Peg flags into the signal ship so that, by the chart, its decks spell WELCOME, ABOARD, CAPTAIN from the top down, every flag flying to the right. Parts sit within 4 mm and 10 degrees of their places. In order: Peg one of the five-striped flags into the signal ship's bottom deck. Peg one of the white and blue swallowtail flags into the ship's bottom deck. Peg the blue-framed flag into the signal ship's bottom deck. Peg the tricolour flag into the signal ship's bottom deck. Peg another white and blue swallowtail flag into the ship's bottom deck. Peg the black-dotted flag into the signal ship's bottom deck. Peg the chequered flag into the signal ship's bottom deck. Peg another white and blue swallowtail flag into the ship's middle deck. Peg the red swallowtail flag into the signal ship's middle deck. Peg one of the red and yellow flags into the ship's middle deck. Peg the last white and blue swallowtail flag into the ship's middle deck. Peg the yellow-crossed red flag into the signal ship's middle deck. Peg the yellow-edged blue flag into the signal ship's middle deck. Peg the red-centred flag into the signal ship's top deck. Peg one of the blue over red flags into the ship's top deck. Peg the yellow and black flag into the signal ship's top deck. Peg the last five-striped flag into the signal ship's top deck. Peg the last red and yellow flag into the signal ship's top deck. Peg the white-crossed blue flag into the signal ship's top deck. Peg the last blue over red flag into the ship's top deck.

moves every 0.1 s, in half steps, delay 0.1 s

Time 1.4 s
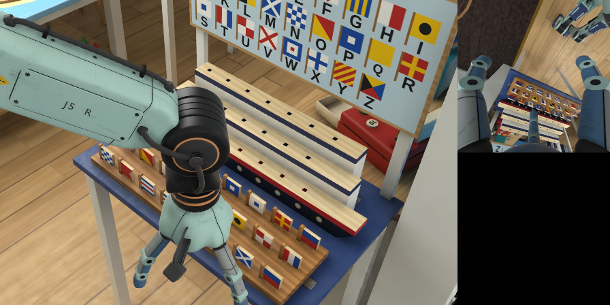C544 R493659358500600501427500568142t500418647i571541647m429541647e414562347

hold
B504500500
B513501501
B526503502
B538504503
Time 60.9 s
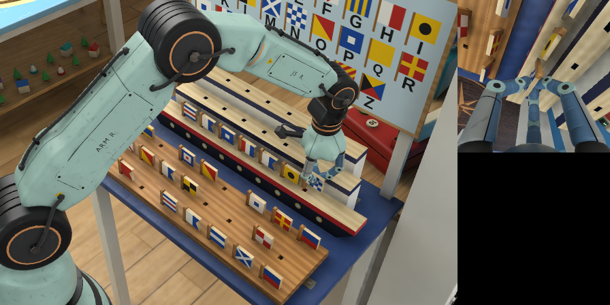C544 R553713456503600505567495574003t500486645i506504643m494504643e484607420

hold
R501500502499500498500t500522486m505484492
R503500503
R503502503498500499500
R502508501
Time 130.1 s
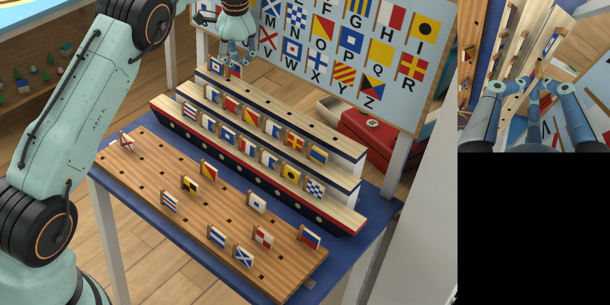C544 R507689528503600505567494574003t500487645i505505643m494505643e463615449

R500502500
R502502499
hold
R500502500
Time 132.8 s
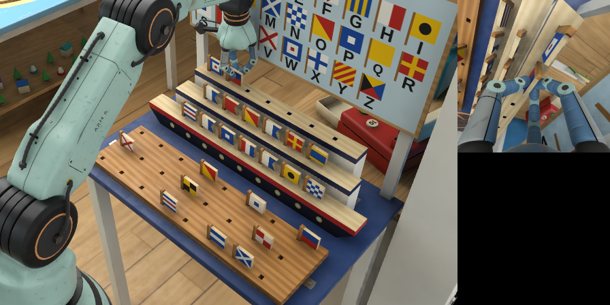C544 R508696529503600506566493575006t500485646i506505644m493506644e464617451

R500470500t500489500i515506501m486506501
R500468500t500493501i514506502m487506502
R499472498i508504502m492504502
R495482489i503502502
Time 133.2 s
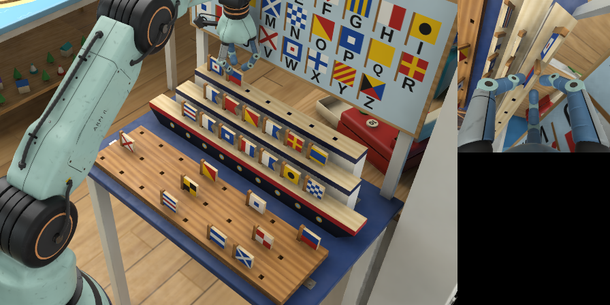C544 R508691529503600506566493575030t500475646i519511645m481511645e464616450

R490494474m499501501
R482508447
R473516425502500501500
R466524410
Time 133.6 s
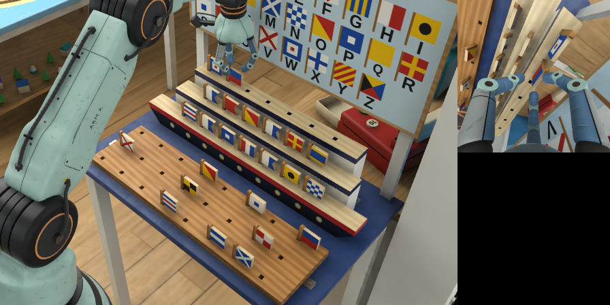C544 R505690523504600506566493575035t500474647i522513647m478513646e462609445

R465532406
R466538410501500502500
R466542410
R467544407501500502500
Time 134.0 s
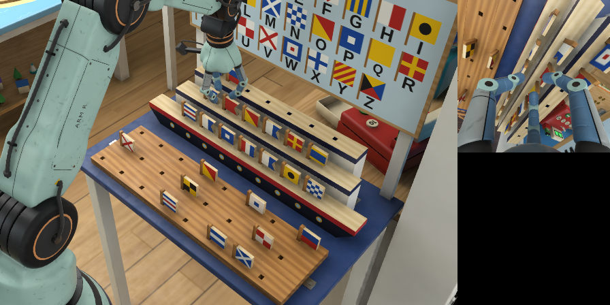C544 R498696503503600508566492575035t500474647i522513647m478513646e456595432

R466544410
R466544410501500502500
R466544410
R467544412501500502500
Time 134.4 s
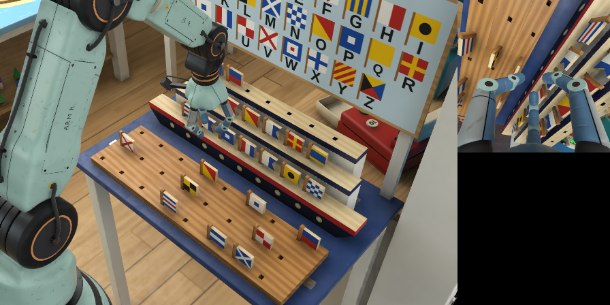C544 R491706483502600509566491575035t500474647i522513647m478513646e452589422

R468544418
R479540439
R486538462
R493534483
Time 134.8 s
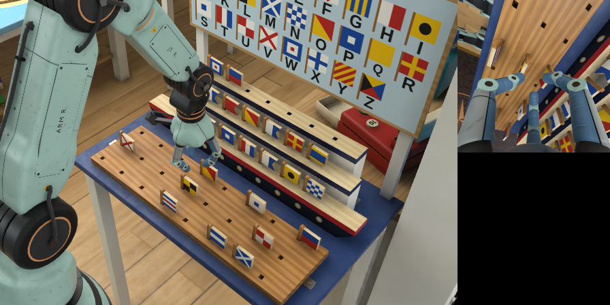C544 R484716466502599510566491575035t500474647i522513647m478513646e451586417

R499528496501500502500
R500520500
R500510500
R500504500
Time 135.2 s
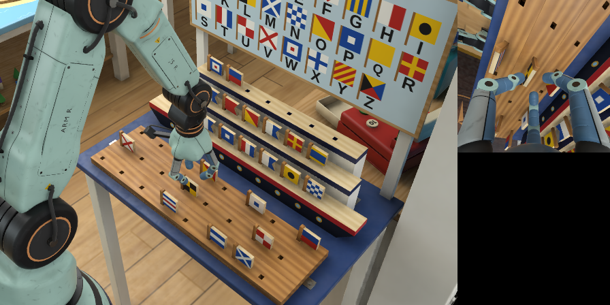C544 R483722464501599510566492575035t500474647i522513647m478513646e453588420

hold
hold
R500514500t500512500i490494500m510494500
R500528500
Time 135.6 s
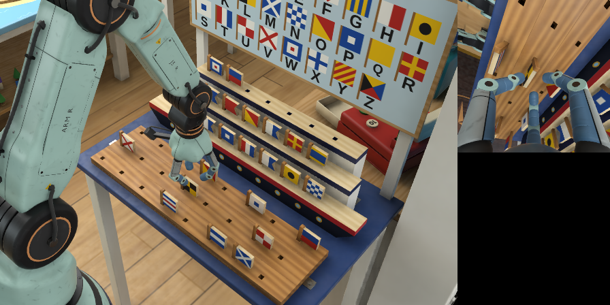C544 R483723464501599510566492575034t500475647i522513647m479513646e454588420

R500528500t500511500i490494500m510494500
R500522500t500505497i492495496m507496496
R500514500t500512493i484491490m515491490
R500510500t500518490i478487484m521487485
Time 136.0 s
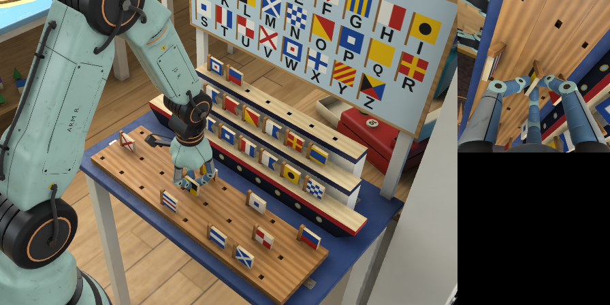C544 R483729464501599510566492575009t500486646i510507646m490507645e456591423

Rt500518490i481487485m519487486
Rt500518490i482487486
hold
R502500501
R502492501
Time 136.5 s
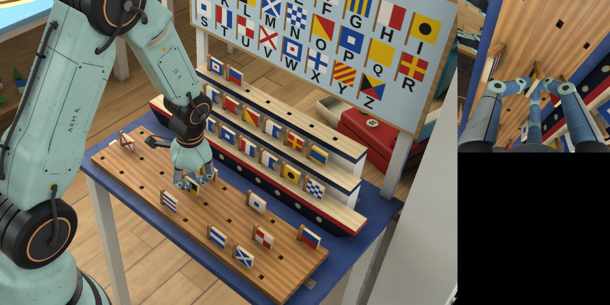C544 R483729464501599510566492575003t500488645i505506643m494506643e457591424

R502478499
R502464499
R502456501
R507450510
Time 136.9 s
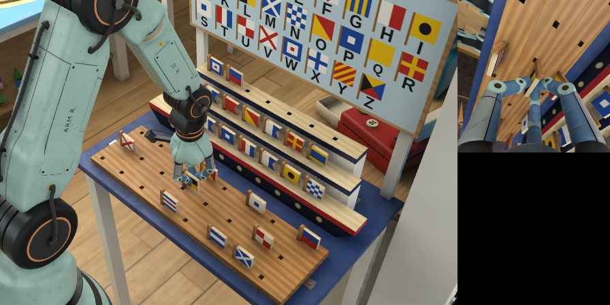C544 R484724464501599510566492575003t500487645i505506643m494506643e455589421

R515448523
R528446544498500499500
R542446562
R549446573498500499500
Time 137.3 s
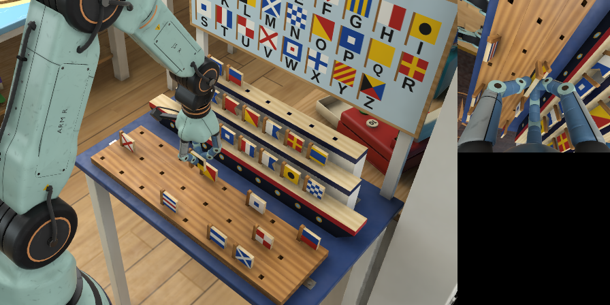C544 R488712471502600510566492575003t500487645i505506643m494506643e451586417

R550446575
R551446577499500498500
R548448575498500499500
R550450575
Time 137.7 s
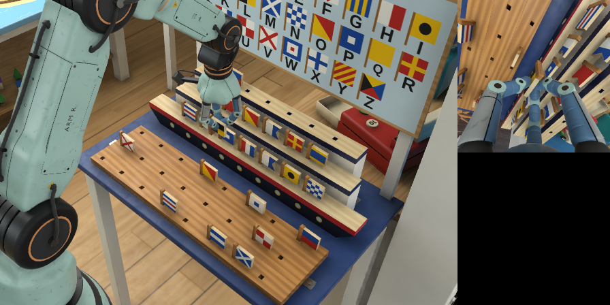C544 R501698489502600508566493575003t500487645i505506643m494506643e456591425

R551454577499500498500
R551462577
R551470577499502498500
R550482575
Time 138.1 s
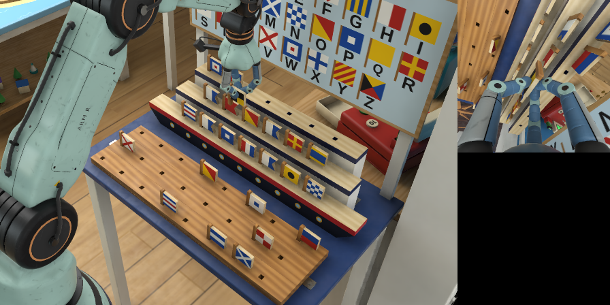C544 R512689506503600506566494575003t500487645i505506643m494506643e462600435

R544492570499500498500
R532498551
R520502530
R510504514
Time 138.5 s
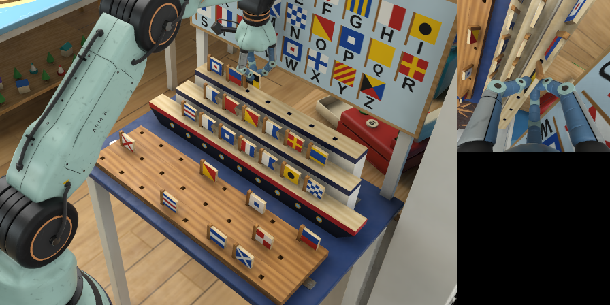C544 R519688517503600505566494575003t500487645i505506643m494506643e467610443

R504506505
R502506499
R500506500
R500504500
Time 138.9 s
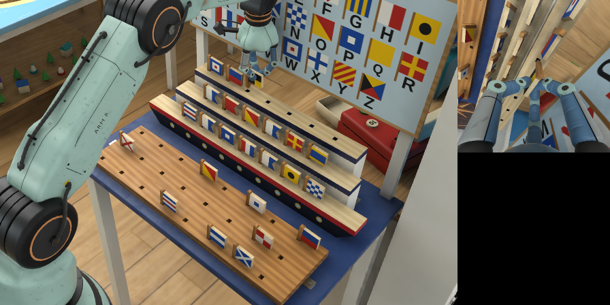C544 R520689518503600506566493575003t500487645i505506643m494506643e468613444

hold
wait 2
R500504500
R498510501
R498512501499498498500
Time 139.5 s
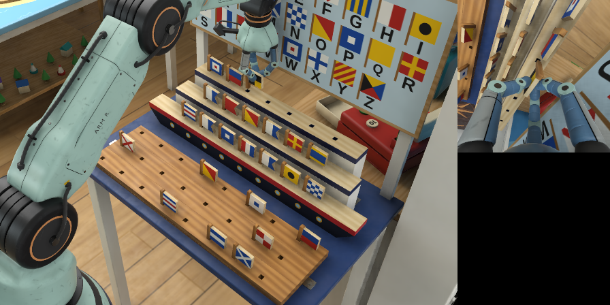C544 R520690518503600506566493575003t500487645i505506643m494506643e468613444

R500512500
R500510500
R502510501
R503510503
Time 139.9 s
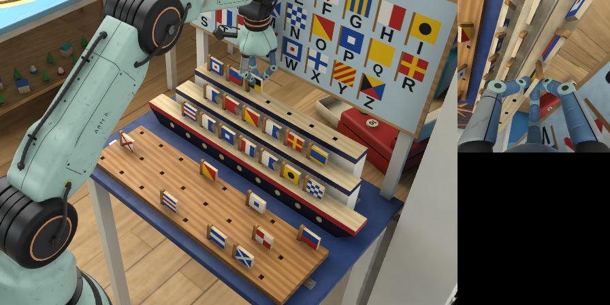C544 R520693518504600506566493575003t500487645i505506643m494506643e468613444

R503512503
R502510501
R501510502
R501510502
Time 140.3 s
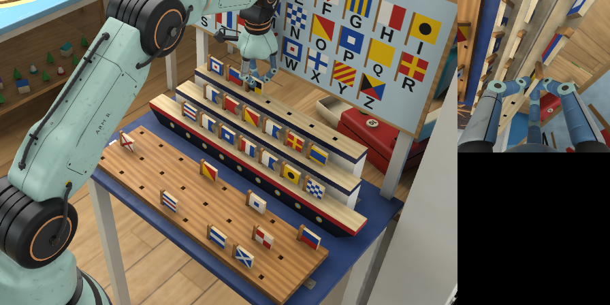C544 R520695518504600506566493575003t500487645i505505643m494506643e469614445

R500508500
hold
hold
Rt500516491i485489488m515489488
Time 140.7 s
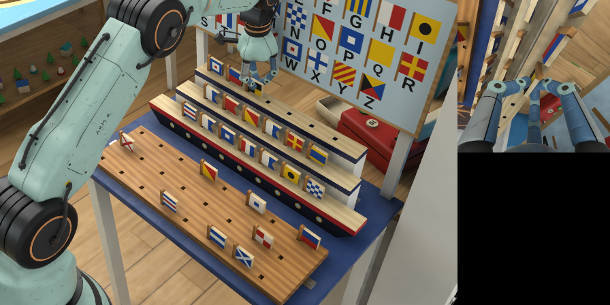C544 R520696518504600506566493575003t500487645i505505643m494506643e469614445

R498504501t500507497i494495496m507495496
R498502501t500499500i501500500m499500500
R498496501t500497500i502501500m498501500
R498486501t500496500i504502500m496502500
R499472498t500490500i512506501m489505501
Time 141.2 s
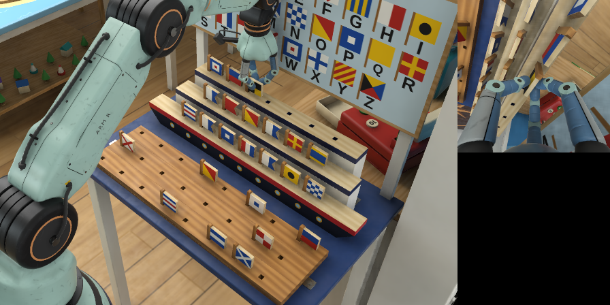C544 R520695518504600506566493575008t500484646i507507644m492507643e469614445

R499466498i514506502m487506502
R499470498t500494501m490504503
R493484490i506502502
R482496476501500502500
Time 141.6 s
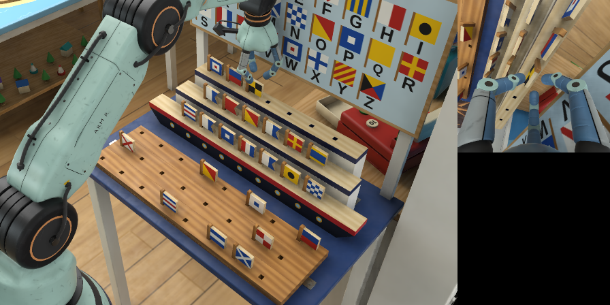C544 R520689518504600506566493575032t500475646i520513645m480512646e468612444

R467506454m499500500
R452514433
R445522423501500502500
R444528419
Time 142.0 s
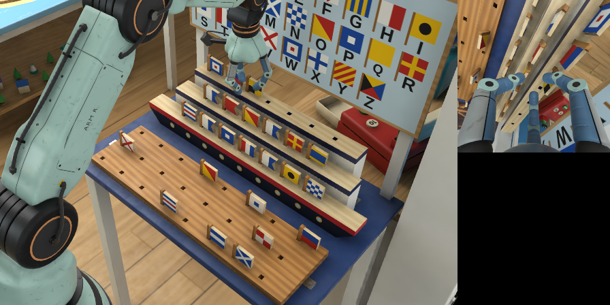C544 R510692504504600507566492575034t500475647i522513647m479512646e461599433

R444532419501500502500
R442534419
R442536419501500502500
R444536421
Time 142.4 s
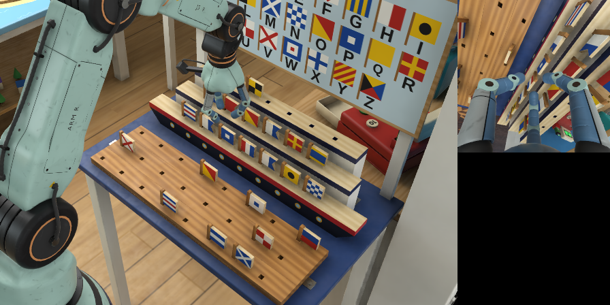C544 R499699488503600508566492575034t500475647i522513647m479512646e455591425

R444538419501500502500
R442538419
R442538419501500502500
R444538421
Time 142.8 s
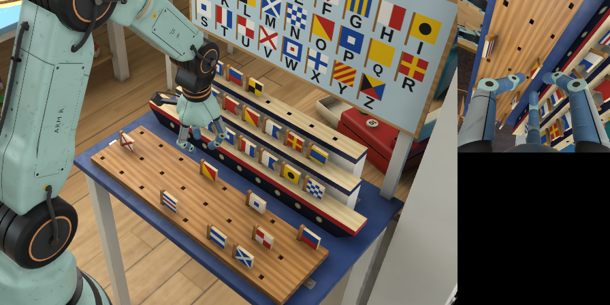C544 R485708468503600510566491575034t500475647i522513647m479512646e448584414

R445536423501500502500
R449536428
R462536445
R477534467499500502500
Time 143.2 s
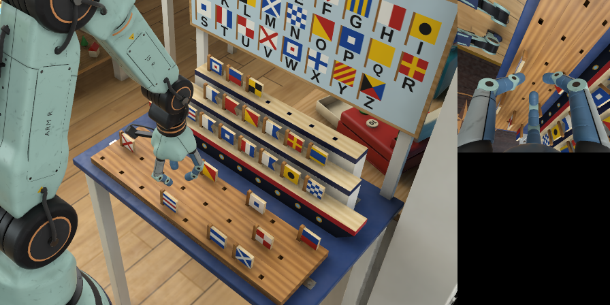C544 R475716454502599510566491575034t500475647i522513647m479512646e444582409

R490530486
R497528497
R500520500
R500510500
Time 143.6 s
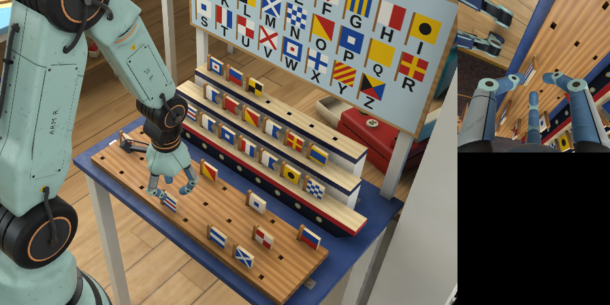C544 R473722451501600510566492575034t500475647i522513647m479512646e447583412

R500504500
hold
hold
hold
R500512500t500512500i490494500m510495500
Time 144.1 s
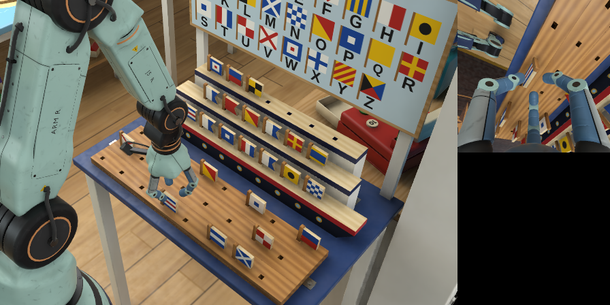C544 R473723451501600510566492575034t500475647i522513647m479512646e448584413

R500524500
R500528500t500511500i490494500m510494500
R502522499t500506498i493495497m506496497
R500514500t500512494i486491491m514492492
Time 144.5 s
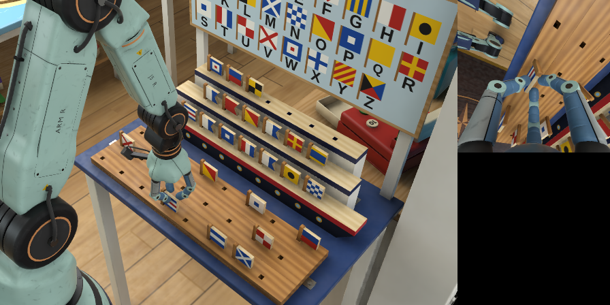C544 R473727451501600509566492575014t500486647i513508647m487508647e451586417

R501508502t500517490i480488485m519488486
R501506502t500515491i484489488m515489489
Rt500515491
Rt500517490i486488489m513488489
